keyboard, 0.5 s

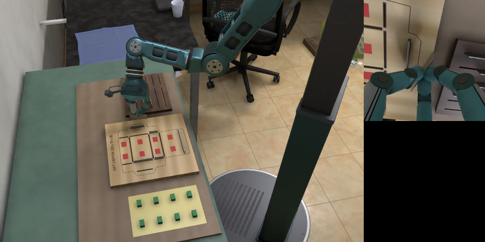R -163 941 972, 0 100 1, 16 -1 99, 0, tips 0 -9 153, 6 3 152, -6 3 151. Base. Camera 1016, 0 71 70, 100 0 0

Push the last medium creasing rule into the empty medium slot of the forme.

> d3 f6 s55 q18 z19 index 0 0 1
